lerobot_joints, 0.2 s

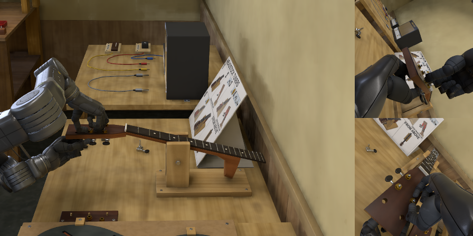R joints 129 19 -96 105 81 -84 86, 496 0 193, -1 0 -100, 100 0 -1, 6, tips 18 32 106, 19 62 108, 6 44 72, -10 42 62, -21 39 57. L joints 44 3 -70 114 107 100 -23, 484 6 173, 93 -24 28, -25 -97 1, 5, tips 15 -33 124, 15 -60 125, 7 -45 63, -11 -43 56, -22 -42 51. Torso joints 175. Base. Camera 295 -1468 865, 28 88 -39, 96 -30 2
{"right_j1.pos": 129.3, "right_j2.pos": 19.1, "right_j3.pos": -96.2, "right_j4.pos": 104.6, "right_j5.pos": 81.1, "right_j6.pos": -83.7, "right_j7.pos": 86.5, "right_grip.pos": 6, "right_thumb_x.pos": 17.9, "right_thumb_y.pos": 31.8, "right_thumb_z.pos": 106.4, "right_index_x.pos": 18.9, "right_index_y.pos": 62.1, "right_index_z.pos": 107.8, "right_middle_x.pos": 6.1, "right_middle_y.pos": 43.6, "right_middle_z.pos": 71.6, "right_ring_x.pos": -10.3, "right_ring_y.pos": 42.2, "right_ring_z.pos": 62.0, "right_little_x.pos": -21.2, "right_little_y.pos": 39.2, "right_little_z.pos": 57.2, "left_j1.pos": 43.5, "left_j2.pos": 3.2, "left_j3.pos": -69.6, "left_j4.pos": 114.4, "left_j5.pos": 106.7, "left_j6.pos": 100.3, "left_j7.pos": -22.6, "left_grip.pos": 5, "left_thumb_x.pos": 14.8, "left_thumb_y.pos": -32.8, "left_thumb_z.pos": 124.0, "left_index_x.pos": 15.5, "left_index_y.pos": -60.2, "left_index_z.pos": 125.1, "left_middle_x.pos": 6.9, "left_middle_y.pos": -45.1, "left_middle_z.pos": 62.8, "left_ring_x.pos": -10.5, "left_ring_y.pos": -43.1, "left_ring_z.pos": 56.2, "left_little_x.pos": -21.9, "left_little_y.pos": -41.6, "left_little_z.pos": 50.8, "t1.pos": 175.0, "forward.pos": 0.0, "left.pos": 0.0, "turn_left.pos": 0.0}

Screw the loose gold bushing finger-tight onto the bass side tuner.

{"right_j1.pos": 124.3, "right_j2.pos": 27.5, "right_j3.pos": -91.9, "right_j4.pos": 105.7, "right_j5.pos": 84.7, "right_j6.pos": -68.9, "right_j7.pos": 52.6, "right_grip.pos": 6, "right_thumb_x.pos": 17.9, "right_thumb_y.pos": 32.2, "right_thumb_z.pos": 106.4, "right_index_x.pos": 18.1, "right_index_y.pos": 62.7, "right_index_z.pos": 107.6, "right_middle_x.pos": 6.1, "right_middle_y.pos": 43.6, "right_middle_z.pos": 71.8, "right_ring_x.pos": -10.2, "right_ring_y.pos": 42.3, "right_ring_z.pos": 62.5, "right_little_x.pos": -20.8, "right_little_y.pos": 39.2, "right_little_z.pos": 57.4, "left_j1.pos": 43.8, "left_j2.pos": 3.0, "left_j3.pos": -69.4, "left_j4.pos": 114.7, "left_j5.pos": 106.6, "left_j6.pos": 100.4, "left_j7.pos": -23.2, "left_grip.pos": 0, "left_thumb_x.pos": 21.8, "left_thumb_y.pos": -50.9, "left_thumb_z.pos": 117.9, "left_index_x.pos": 17.6, "left_index_y.pos": -44.1, "left_index_z.pos": 119.1, "left_middle_x.pos": 6.9, "left_middle_y.pos": -45.3, "left_middle_z.pos": 63.0, "left_ring_x.pos": -9.9, "left_ring_y.pos": -42.6, "left_ring_z.pos": 56.0, "left_little_x.pos": -21.4, "left_little_y.pos": -41.6, "left_little_z.pos": 50.7, "t1.pos": 174.0, "forward.pos": -0.1, "left.pos": 0.1, "turn_left.pos": 0.0}
